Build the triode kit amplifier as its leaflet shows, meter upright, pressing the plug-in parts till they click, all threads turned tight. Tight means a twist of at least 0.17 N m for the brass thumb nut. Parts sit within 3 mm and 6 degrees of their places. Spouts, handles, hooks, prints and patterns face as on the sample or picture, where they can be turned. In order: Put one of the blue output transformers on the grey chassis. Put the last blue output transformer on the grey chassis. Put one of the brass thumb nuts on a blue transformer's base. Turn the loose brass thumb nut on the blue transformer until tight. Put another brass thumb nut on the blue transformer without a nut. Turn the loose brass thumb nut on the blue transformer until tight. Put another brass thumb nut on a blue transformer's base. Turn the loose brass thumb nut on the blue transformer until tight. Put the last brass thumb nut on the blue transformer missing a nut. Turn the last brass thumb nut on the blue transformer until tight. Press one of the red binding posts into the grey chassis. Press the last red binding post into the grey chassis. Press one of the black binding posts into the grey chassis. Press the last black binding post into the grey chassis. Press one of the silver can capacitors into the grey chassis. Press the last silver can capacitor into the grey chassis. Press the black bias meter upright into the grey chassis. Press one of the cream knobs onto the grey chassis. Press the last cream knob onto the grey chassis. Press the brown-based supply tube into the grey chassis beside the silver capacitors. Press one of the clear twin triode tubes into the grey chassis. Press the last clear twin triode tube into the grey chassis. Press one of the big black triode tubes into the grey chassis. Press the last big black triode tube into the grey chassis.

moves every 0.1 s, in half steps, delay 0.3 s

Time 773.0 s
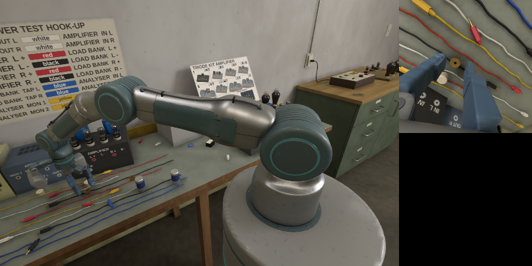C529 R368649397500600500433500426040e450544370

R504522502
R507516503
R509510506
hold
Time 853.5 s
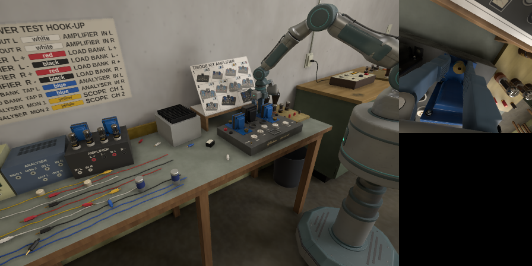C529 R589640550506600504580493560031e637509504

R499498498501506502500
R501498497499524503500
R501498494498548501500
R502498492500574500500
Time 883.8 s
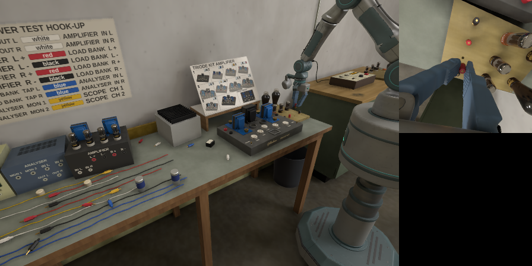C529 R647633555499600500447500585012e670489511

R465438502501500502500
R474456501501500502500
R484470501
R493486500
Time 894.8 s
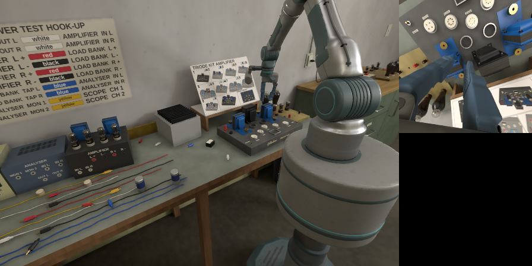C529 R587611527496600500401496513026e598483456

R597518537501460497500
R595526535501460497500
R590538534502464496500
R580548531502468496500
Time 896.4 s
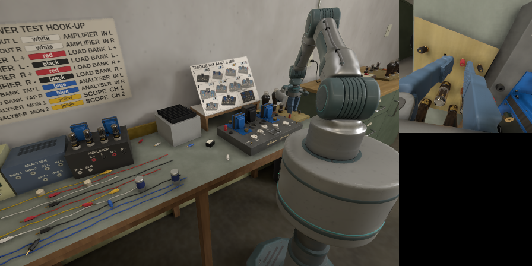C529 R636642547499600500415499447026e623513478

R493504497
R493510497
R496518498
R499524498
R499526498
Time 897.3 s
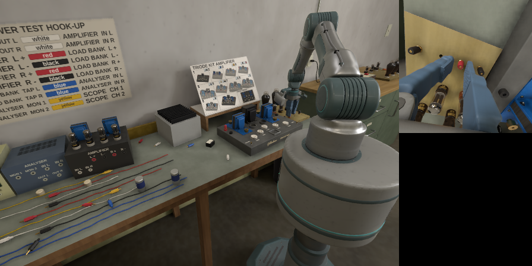C529 R634648547499600500415499447026e622517480

hold
R499496498502500499496
hold
R501498497500500500500
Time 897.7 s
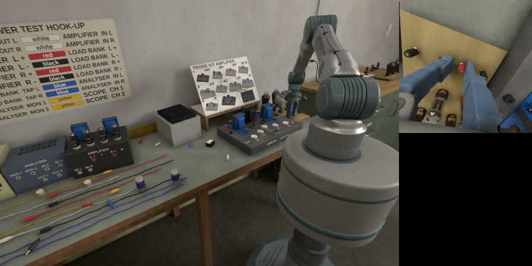C529 R635651547499600500415499447026e623519481

hold
R501498497500500500478
hold
hold
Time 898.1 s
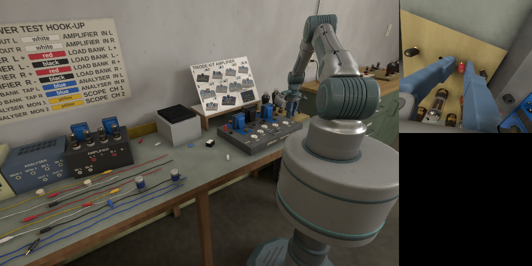C529 R635651547500600500415500447022e623519481

hold
hold
hold
R502486499
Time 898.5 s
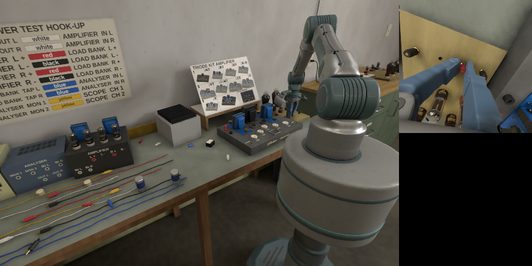C529 R635651547500600500415500447012e623519481

R502474499
R499456498
R493440497
R472428497498500501500
R451426499498500504500
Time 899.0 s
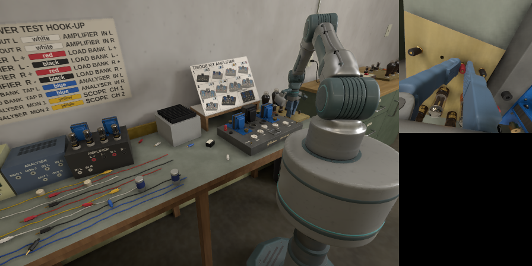C529 R635648547500600500415500447012e623518480

R431432501496500505500
R421440500496500505500
R418452499496500505500
R421464500497500507500
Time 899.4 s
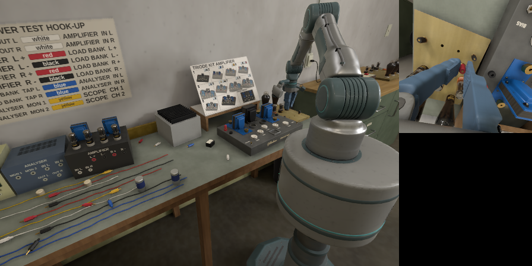C529 R628633548498600499415498447012e619509476

R435484500
R451502499498500504500
R470520498
R486530500
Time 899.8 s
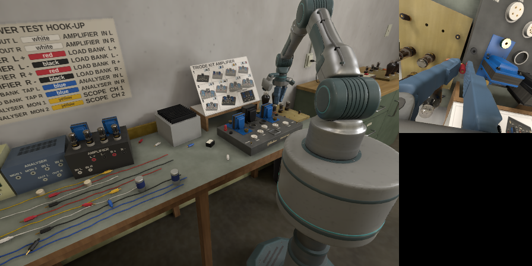C529 R611625548495600497416494447012e611503474

R494528499
R498520497
hold
R502500496
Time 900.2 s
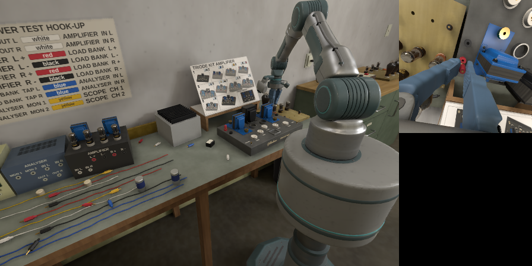C529 R605630548494600495416492447012e607506476

hold
hold
R496504498
R494512499
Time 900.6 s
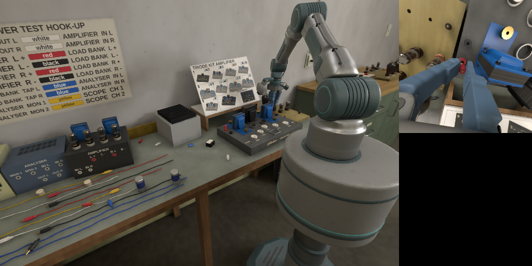C529 R605632548494600496416493447012e607507477

R494514499
R497510499
R499504498
R501502497
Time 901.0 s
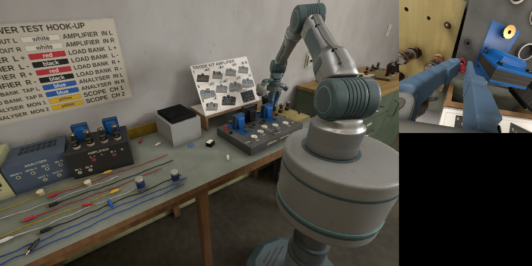C529 R604634548494600496416493447012e607509477

hold
hold
hold
R499500496
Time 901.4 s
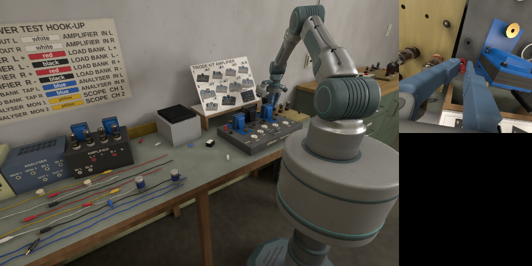C529 R604636549494600496416493447012e607510478

R499506496
R499508496
R499508496
R501504497
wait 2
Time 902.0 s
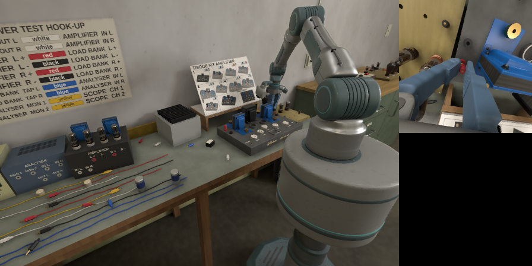C529 R604637548494600496416493447012e607511479

hold
R499502496
R499508496
R499514496
R499522496
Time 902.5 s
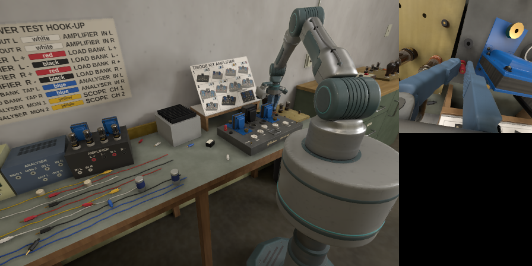C529 R604638548494600496416493447012e607511479

R499528496
R499534496
R499534496
hold
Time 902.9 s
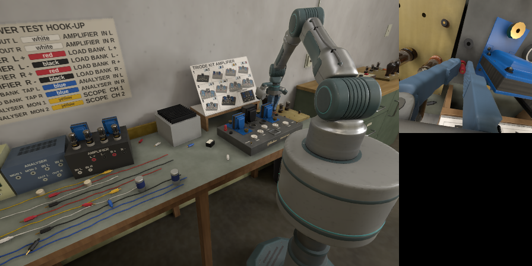C529 R604639548494600497416493447012e607512479

hold
R499520496
R499506496
R499498496
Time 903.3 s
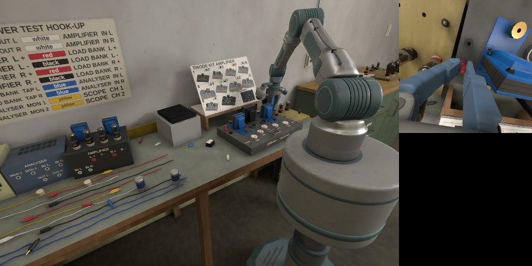C529 R604639549494600497416493447012e607513480

R499494496
hold
hold
R499494496498500501511
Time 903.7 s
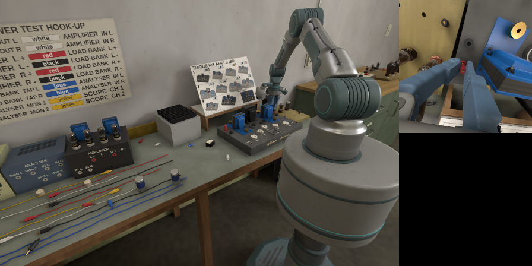C529 R604639549494600496416493447012e607512479

hold
hold
hold
hold
hold
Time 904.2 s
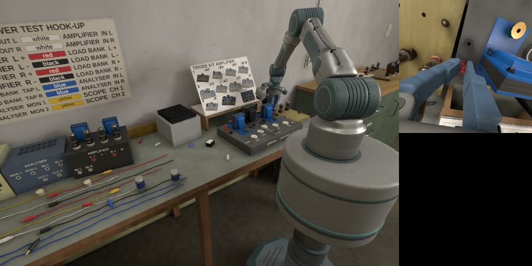C529 R604639549494600496416493447014e607512479

R501492497
R498480497
R502462496
R511446498
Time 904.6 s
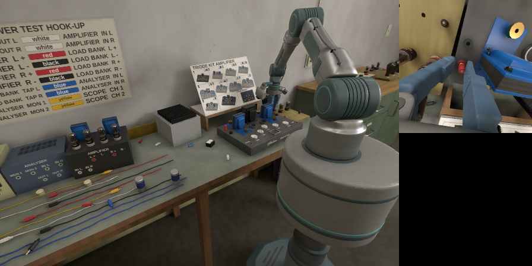C529 R604639548494600495416492447023e607512479

R533446502502500499500
R563458511503500498500
R587476514502500496503
R600492517502500496500
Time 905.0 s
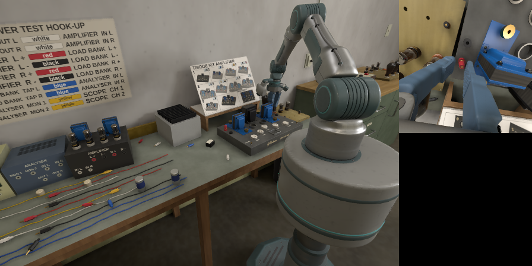C529 R605632548494600495416492447023e607508477

R605502517502500496500
R605508517502500496500
R600514517502500496500
R595518516504500495500
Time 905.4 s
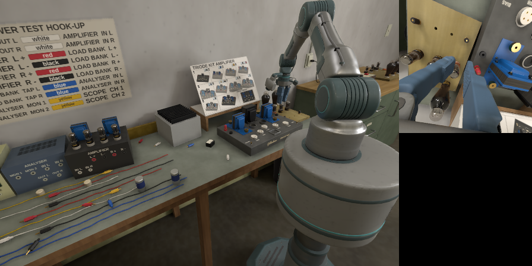C529 R621626552496600497416495447026e615507476

R583524512
R566530509502500496500
R547534505
R526538502
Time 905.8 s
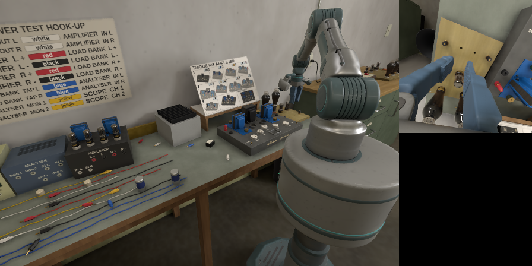C529 R643630556498600499416497447026e626515478

R512536499
R503528498
R502516499
hold
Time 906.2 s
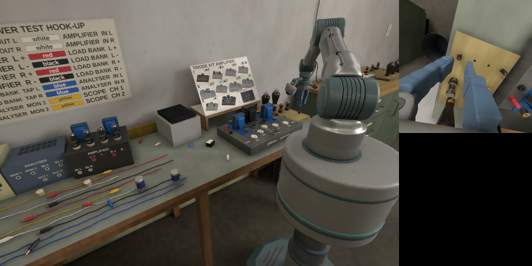C529 R654637558499600499415499447026e632523480

hold
hold
hold
hold
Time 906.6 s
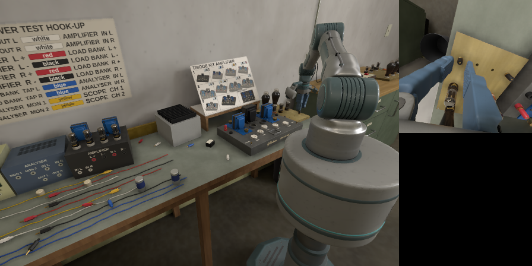C529 R655642559499600499415499447026e632526481

R501500497
R503506498
R503518498
R503526498
R501528497
R501522497502500499500
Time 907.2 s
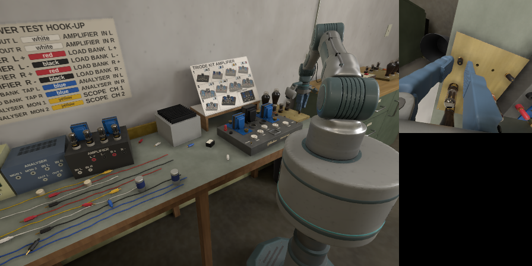C529 R655643559499600500415499447026e632527482

R503514501
R504508499
R504504499
hold
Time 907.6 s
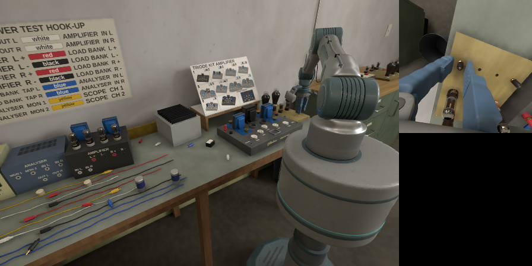C529 R655650559500600500415500447026e633532483

hold
R501496497500500500496
hold
hold
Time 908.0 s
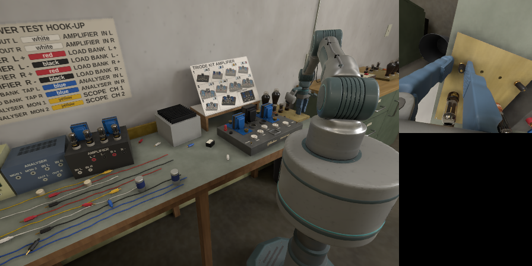C529 R656651559500600500415500447026e633533483

hold
R501496497500500500478
hold
hold
hold
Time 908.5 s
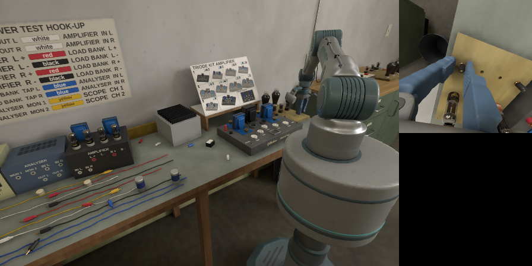C529 R656651559500600500415500447022e633533483

hold
R502486499
R499472498
R495450496
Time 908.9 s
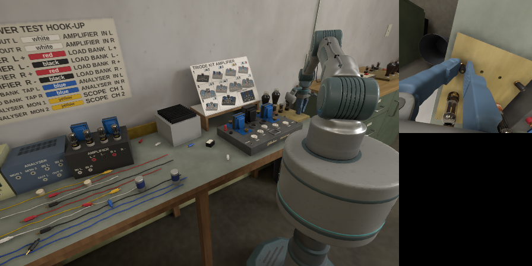C529 R656651559500600500415499447012e633533483

R486436490
R460430479
R436434468499500503500
R420442462498500504500
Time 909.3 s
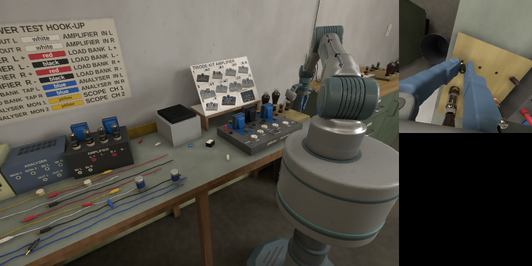C529 R655644559500600500415500447012e633529482

R412452458496500505500
R409462457
R408466456498500504500
R410472455496500505500
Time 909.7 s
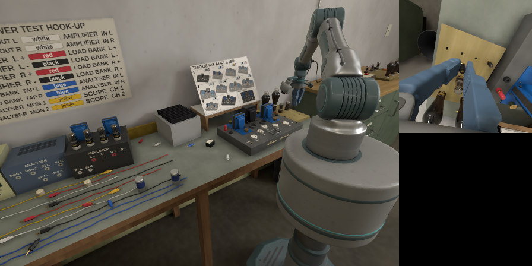C529 R639630551498600499415498447012e624510476

R415478458
R428492464498500504500
R442504471
R463520481
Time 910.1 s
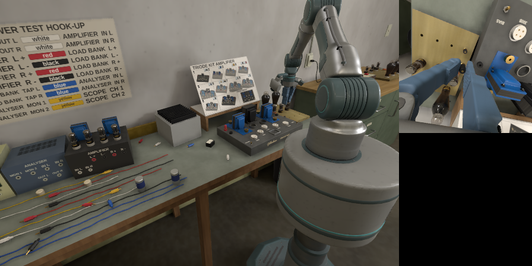C529 R622625543496600498415496447012e616501472

R481528489498500501500
R491528494
R498520497
R499510496
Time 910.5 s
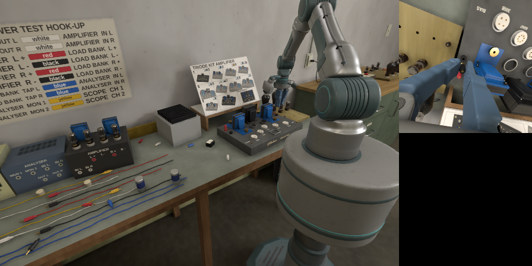C529 R611628538495600497415495447012e610498470

R501502497
hold
hold
R501504497
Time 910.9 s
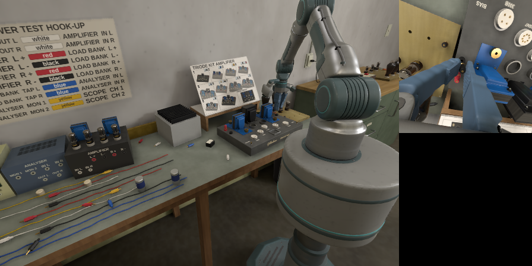C529 R610632538495600497416494447012e610501472

R499514498
R500516500
R500510500
R501504497
R501502497
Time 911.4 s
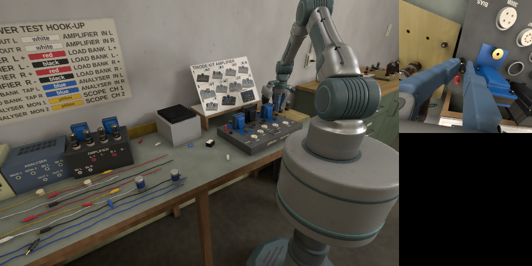C529 R610634539495600496416494447012e610503473

hold
R501498497
hold
hold
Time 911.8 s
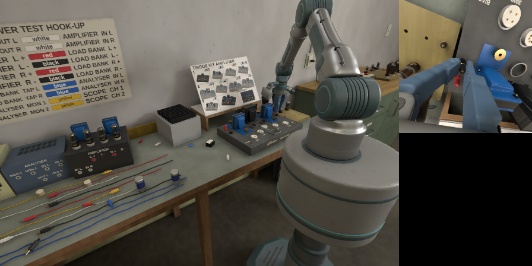C529 R610636539495600496416494447012e610503474

R501500497
R501506497
R499508498
R499508498
hold
